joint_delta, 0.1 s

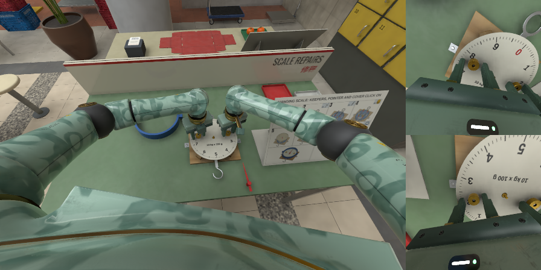R joints 66 10 -86 67 93 -94 -126, 492 -43 68, 0 0 -100, -54 84 0, 38. L joints 60 21 -80 84 90 -100 125, 454 88 68, 0 0 -100, 54 -84 0, 38. Torso joints 411. Base. Head 9 58. Camera 111 11 633, 52 9 -85, 16 -99 0

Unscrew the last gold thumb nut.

R501499500499501498796500 L502499499499503499205500 B500500500 E500500
